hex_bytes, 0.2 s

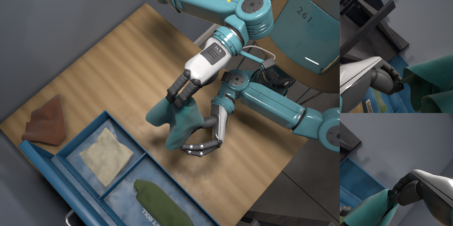R 25 561 199, -48 77 -42, -58 -64 -50, 1, tips 15 41 124, 21 58 125, 4 56 126. L 44 701 136, -93 -7 -37, -37 1 93, 5, tips 15 -36 124, 21 -56 126, 4 -55 125. Base. Camera 1773, 1 96 29, 100 -1 0

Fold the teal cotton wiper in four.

800800800800800800FFF800800800800800800800800800800800800800800800FFF7F97D6800800832801800826801800800800
